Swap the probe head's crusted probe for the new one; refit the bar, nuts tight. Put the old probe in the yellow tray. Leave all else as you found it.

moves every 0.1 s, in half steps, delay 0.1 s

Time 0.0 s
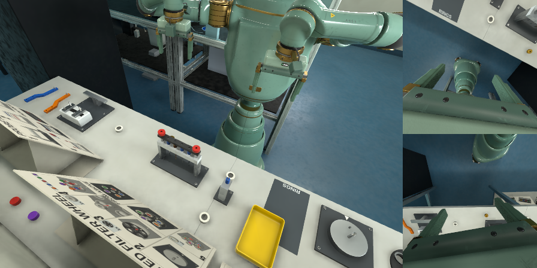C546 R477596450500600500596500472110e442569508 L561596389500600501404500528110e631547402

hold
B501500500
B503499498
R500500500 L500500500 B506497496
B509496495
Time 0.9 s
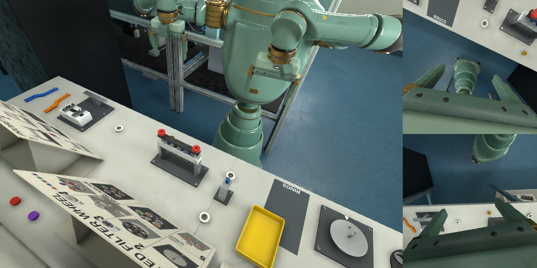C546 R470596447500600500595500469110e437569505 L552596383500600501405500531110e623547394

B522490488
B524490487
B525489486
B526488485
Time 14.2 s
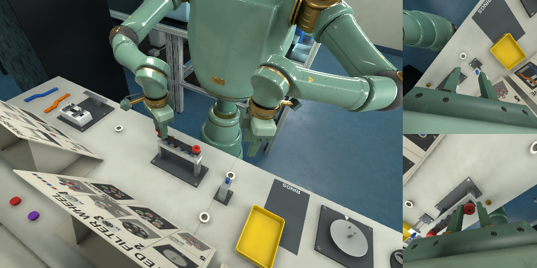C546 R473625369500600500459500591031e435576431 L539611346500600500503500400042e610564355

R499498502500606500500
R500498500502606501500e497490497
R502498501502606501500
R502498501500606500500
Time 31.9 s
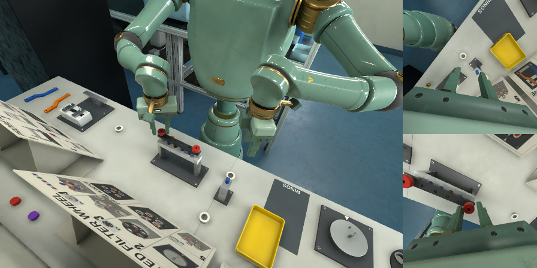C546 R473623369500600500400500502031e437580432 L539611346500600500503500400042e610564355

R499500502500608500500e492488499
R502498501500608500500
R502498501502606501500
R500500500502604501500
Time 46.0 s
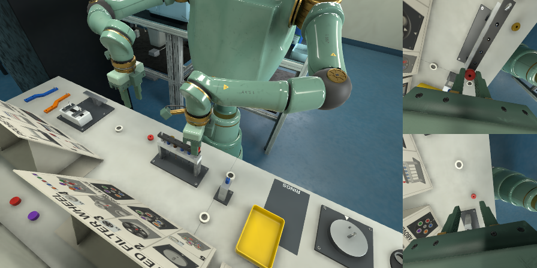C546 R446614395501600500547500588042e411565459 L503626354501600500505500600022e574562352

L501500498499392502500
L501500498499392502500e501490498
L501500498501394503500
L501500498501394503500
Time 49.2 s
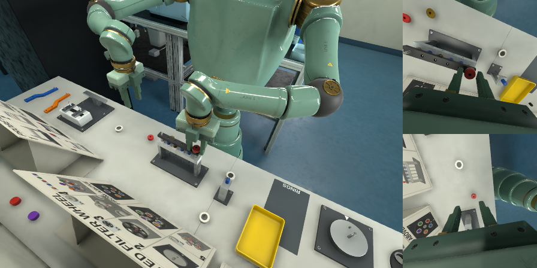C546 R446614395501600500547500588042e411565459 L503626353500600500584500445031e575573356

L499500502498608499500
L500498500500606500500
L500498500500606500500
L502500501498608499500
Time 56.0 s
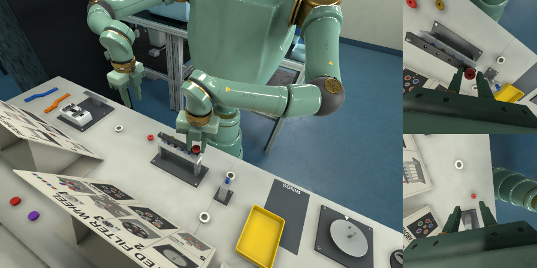C546 R446614395501600500547500588042e411565459 L503626354500600500593500464031e575571355

L500500500498606499500
L500500500498606499500
L500498500498608499500
L500498500500606500500
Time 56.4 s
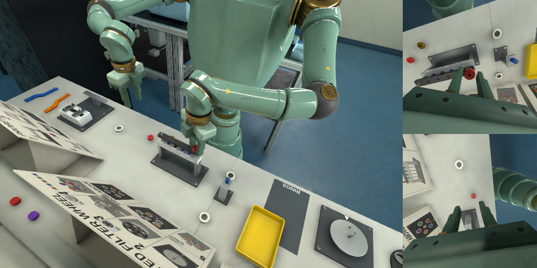C546 R446614395501600500547500588042e411565459 L503626354500600500537500407031e574575357

L501500503500606500500
L501500503498600499500
L502500501498562499500
hold
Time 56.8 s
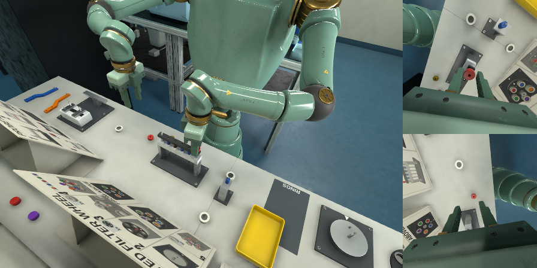C546 R446614395501600500547500588042e411565459 L503626354500600500463500407031e574578358

hold
hold
L499500502502454501469
L499498502502410501500
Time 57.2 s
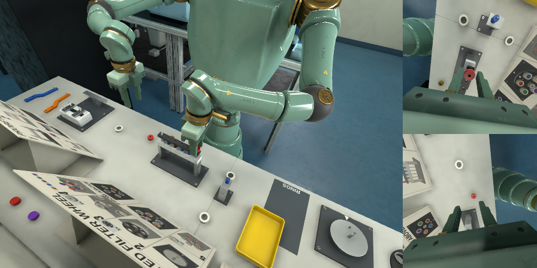C546 R446614395501600500547500588042e411565459 L503626354500600500464500407031e574577358

L500498500500394500500e500488494
L501498498500392500500
L501498498500392500500
L501498498500392500500
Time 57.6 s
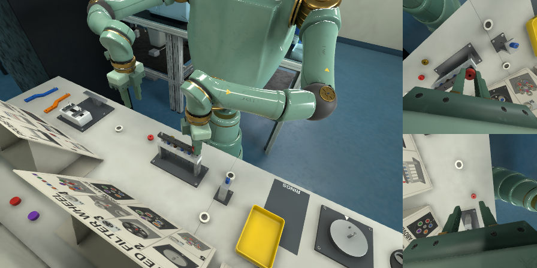C546 R446614395501600500547500588042e411566459 L503626354500600500543500410021e574574356

L501498498500394500500
L501498498499394502500
L500498500499392502500
L500498500502394501500
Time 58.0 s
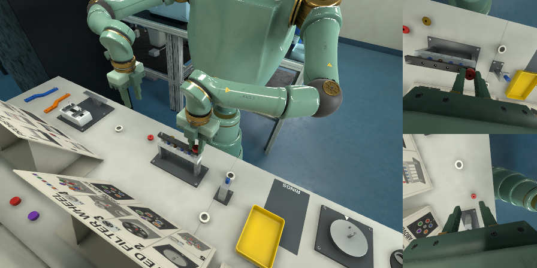C546 R446614395501600500547500588042e411566459 L503626354500600500595500469021e575570354

L500498500502394501500e502490496
L500498500499392502500
L500498500499392502500
L500498500499394502500
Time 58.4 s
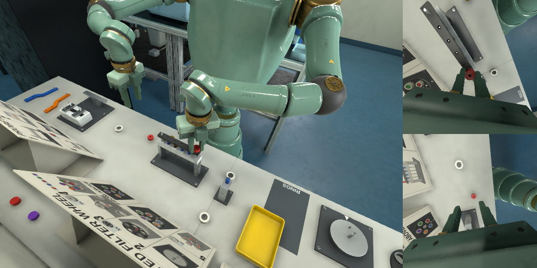C546 R446614395501600500547500588042e411566459 L503626354501600500587500549021e574567353

L500498500499394502500
L500498500501394503500
L500498500501394503500
L500498500500392500500
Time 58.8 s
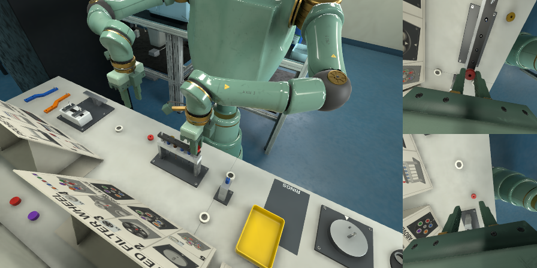C546 R446614395501600500547500588042e411566459 L503626354500600500525500597021e574563352

L500498500500392500500
L500498500501394503500
L500498500501394503500
L500498500502394501500
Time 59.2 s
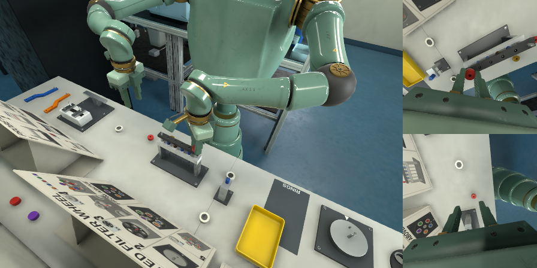C546 R446614395501600500547500588042e411566459 L503626354500600500446500584021e574559351

L500498500502394501500
L500498500499392502500e501488498
L500498500499392502500
L500498500501394503500
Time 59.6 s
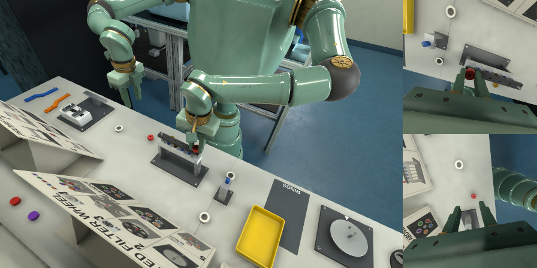C546 R446614395501600500547500588042e411565459 L503625354500600500402500518021e573555351

L500498500501394503500
L500498500499408502514
L500498500499484502510
L502498501500564500500
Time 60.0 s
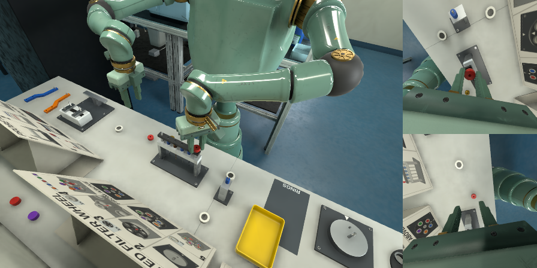C546 R446614395501600500547500588042e411565459 L503625354500600500412500453035e572552351

L502500501500600500500
L500500500500608500500
L502500501500608500500
L502498501498608499500
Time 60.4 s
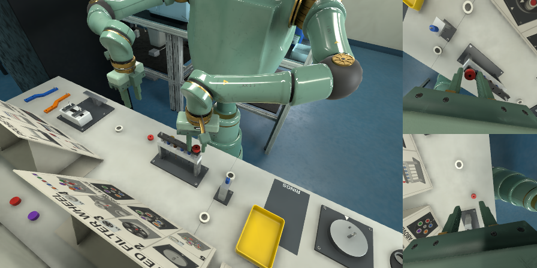C546 R446614395501600500547500588042e411566459 L503625354500600500403500524031e574556351

L499498502498608499500
L499500502498606499500
L500500500498606499500
L500498500500606500500
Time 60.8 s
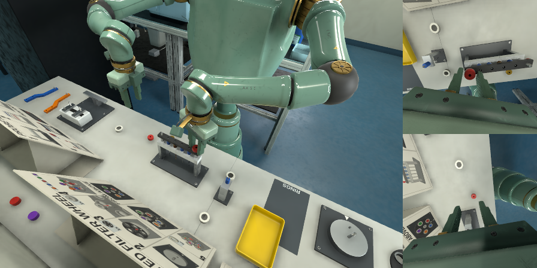C546 R446614395501600500547500588042e411566459 L503625354500600500452500587031e574560351

L502500501501606498500
L502500501498606499500
L500500500498608499500
L500500500498606499500e500524506
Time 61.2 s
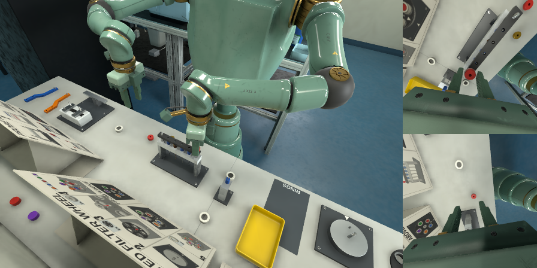C546 R446614395501600500547500588042e411565459 L503625354500600500531500595031e575564352

L499500502498606499500
L502498501498608499500
L500498500498606499500
L500500500500604500500
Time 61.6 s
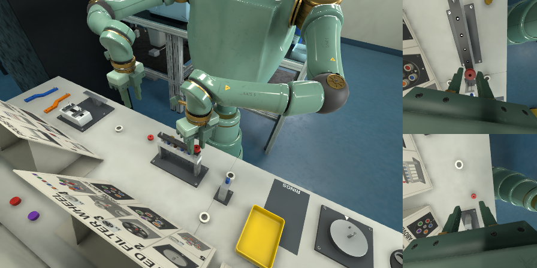C546 R446614395501600500547500588042e411566459 L503625354500600500591500542031e575568354

L500500500500606500500
L500498500498608499500
L501500503498608499500
L501500503498608499500
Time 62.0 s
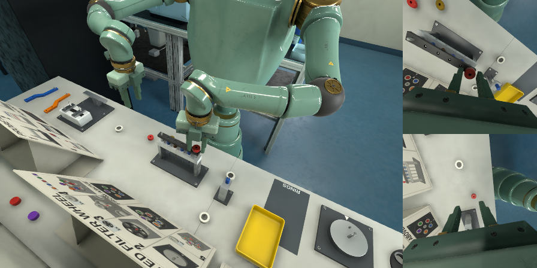C546 R446614395501600500547500588042e411566459 L503625353500600500593500463031e575571355

L501500503498606499500
L500498500500606500500e498522510
L500498500500606500500
L500500500498608499500
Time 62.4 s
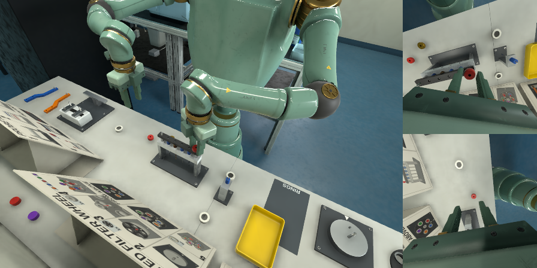C546 R446614395501600500547500588042e411565459 L503625354500600500537500407031e574575357

L502500501498606499500
L500500500500598500500
L500500500500562500500
hold
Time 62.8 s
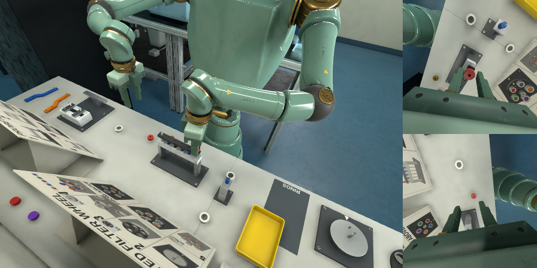C546 R446614395501600500547500588042e411565459 L503625354500600500464500407031e574578358

hold
L501500503500500500500
hold
L500498500500492500469
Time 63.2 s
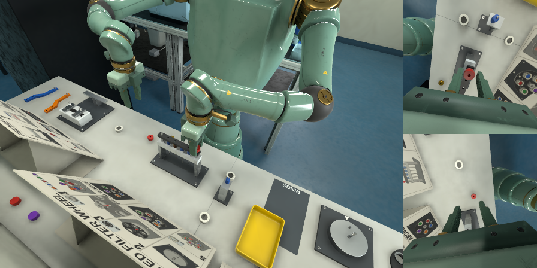C546 R446614395501600500547500588042e411565459 L503625354500600500460500408031e574578358

L500498500500454500500
L500498500500414500500
L501498498500396500500
L501498498500394500500e502488494
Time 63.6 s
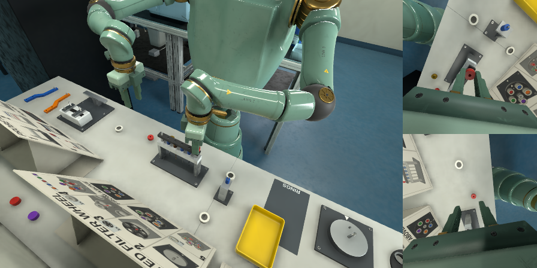C546 R446614395501600500547500588042e411565459 L503625354500600500503500400021e574575357

L501498498500394500500
L501498498500392500500
L501498498499392502500
L501498498499394502500
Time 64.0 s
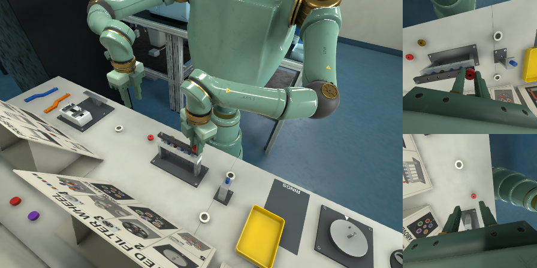C546 R446614395501600500547500588042e411565459 L503625354500600500575500434021e575572355

L501498498502394501500
L501498498501394503500
L501498498499392502500
L501498498500392500500
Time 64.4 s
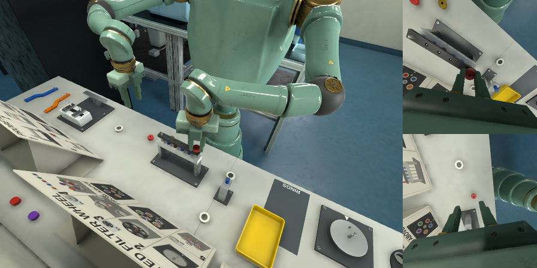C546 R446614395501600500547500588042e411565459 L503625354500600500600500509021e575568354

L501498498500392500500e502490496
L501498498499392502500
L501498498501392503500
L501498498501392503500
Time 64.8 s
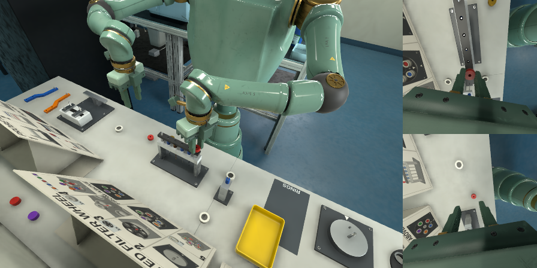C546 R446614395501600500547500588042e411566459 L503625354501600500561500579021e574565353

L501498498500394500500
L503498499500394500500
L502498501499394502500
L502498501500392500500
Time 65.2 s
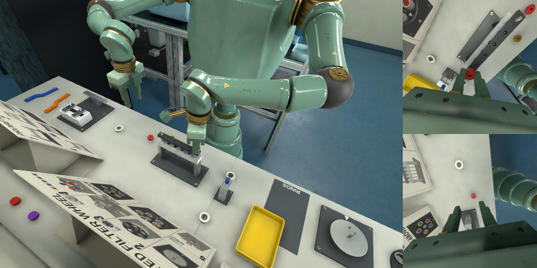C546 R446614395501600500547500588042e411566459 L503625354500600500485500599021e574561352

L502498501502392501500
L502498501501394503500
L502498501499392502500
L502498501502392501500
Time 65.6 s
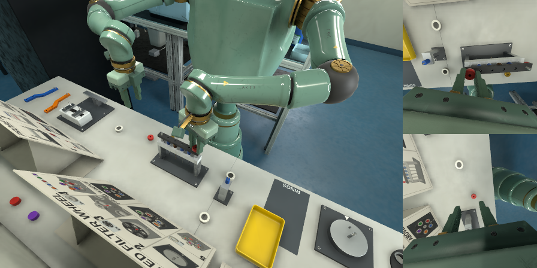C546 R446614395501600500547500588042e411566459 L503625354500600500417500556021e573556351

L502498501502394501500
L502498501499394502500e498488499
L502498501499394502500
L502498501499408502514
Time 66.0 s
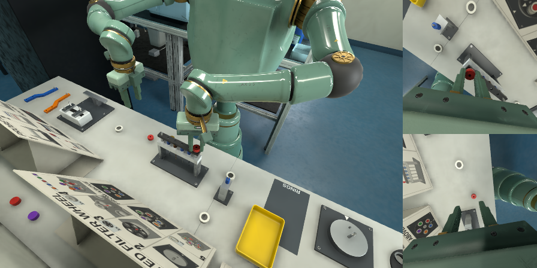C546 R446614395501600500547500588042e411565459 L503625354500600500402500478021e573553351

L500498500499482502510
L500498500500564500500
L500500500500602500500
L500500500500608500500
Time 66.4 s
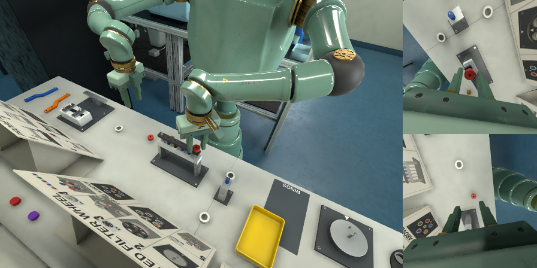C546 R446614395501600500547500588042e411565459 L503625354500600500401500483031e573554351

L501500503500608500500
L501500503498606499500
L500500500498606499500
L500498500500606500500
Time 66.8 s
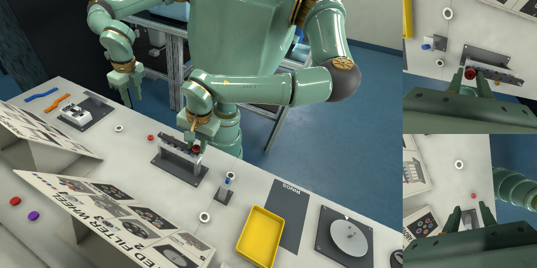C546 R446614395501600500547500588042e411565459 L503625354500600500421500561031e574558351

L500498500498606499500
L500500500498606499500
L501500503498606499500
L502500501498606499500
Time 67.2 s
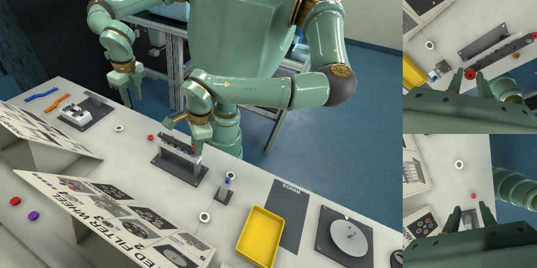C546 R446614395501600500547500588042e411565459 L503625354500600500490500600031e575562352

L500500500499608497500
L500498500499606497500e500522506
L499498502500606500500
L500500500500606500500
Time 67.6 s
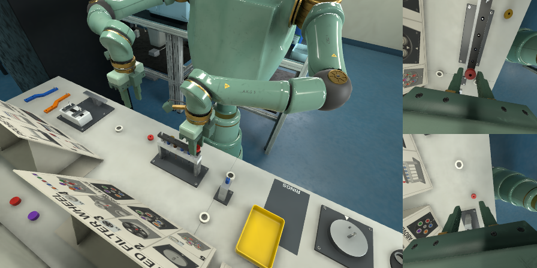C546 R446614395501600500547500588042e411565459 L503625354500600500566500575031e575566353

L502500501498606499500
L502500501498606499500
L500498500498608499500
L499498502500606500500
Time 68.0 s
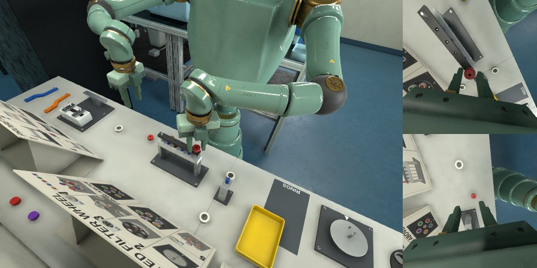C546 R446614395501600500547500588042e411565459 L503625354500600500600500503031e575569354

L499500502500606500500
L500500500498606499500
L502500501498608499500
L502498501500606500500e501522509
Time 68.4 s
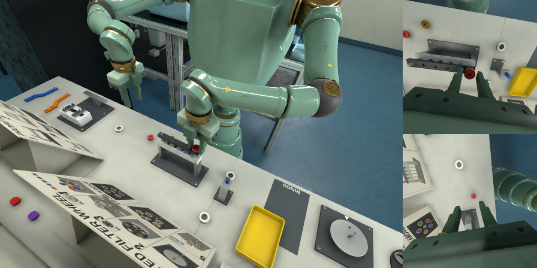C546 R446614395501600500547500588042e411565459 L503625354500600500571500429031e574573356

L500500500500606500500
L500500500498606499500
L500500500498608499500
L499498502500600500500
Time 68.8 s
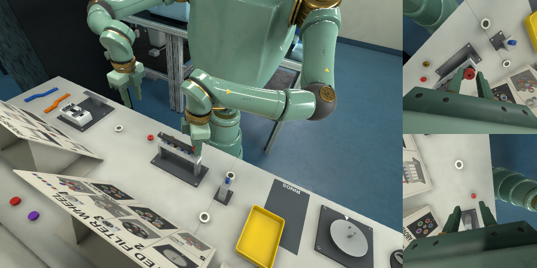C546 R446614395501600500547500588042e411565459 L503625354500600500496500400031e574577357

L501500503500560500500
hold
hold
L500498500500500500500
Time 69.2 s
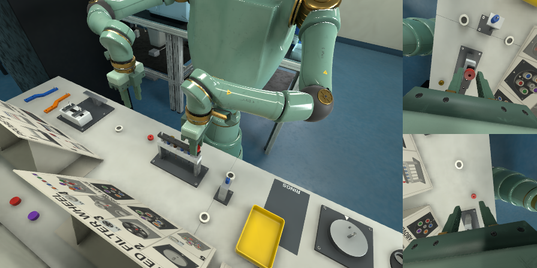C546 R446614395501600500547500588042e411565459 L503625354500600500460500408031e574578358

hold
hold
L500500500500452500469
L500500500500406500500
L501498498500392500500e503486493
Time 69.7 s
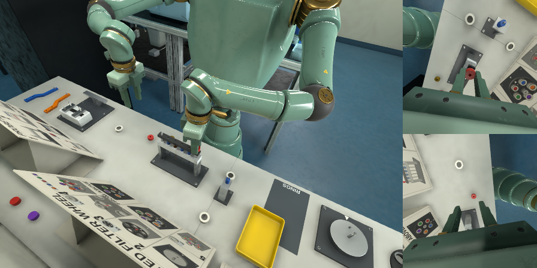C546 R446614395501600500547500588042e411565459 L503625354500600500494500400021e574576357

L503498499499392502500
L503498499499390502500
L503498499502388501500
L502498501502390501500
